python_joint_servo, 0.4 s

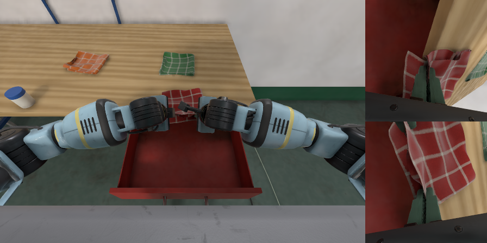R joints 88 29 -79 111 28 -77 -9, 550 -59 817, 61 17 -77, 79 -6 61, 3. L joints 86 28 -76 109 -152 78 168, 556 56 815, 61 -17 -78, 79 6 61, 3. Torso joints 385. Base. Head 0 55. Camera 194 0 1276, 57 0 -82, 0 -100 0
right.servo_j([1.534, 0.515, -1.380, 1.942, 0.493, -1.339, -0.160])
right.gripper.move(0.003)
left.servo_j([1.496, 0.489, -1.328, 1.909, -2.657, 1.354, 2.931])
left.gripper.move(0.003)
torso.move(0.385)
base.move(0.000, 0.000, 0.000)
head.move(0.000, 0.960)

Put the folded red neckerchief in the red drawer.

right.servo_j([1.531, 0.523, -1.383, 1.985, 0.457, -1.361, -0.139])
right.gripper.move(0.030)
left.servo_j([1.481, 0.496, -1.319, 1.952, -2.694, 1.379, 2.942])
left.gripper.move(0.031)
torso.move(0.384)
